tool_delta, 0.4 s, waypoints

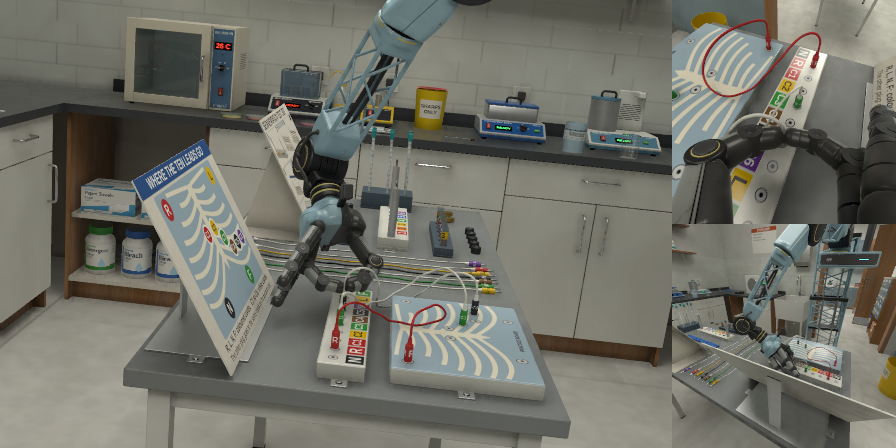R 54 435 1327, 21 63 -75, -96 0 -27, 0, tips 0 -12 159, 30 108 170, 0 10 161, -30 107 171. Camera 1298, 2 24 97, 100 -9 0

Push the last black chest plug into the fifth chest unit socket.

R491500506500501500500t500518488i500492504m500473480r500495502
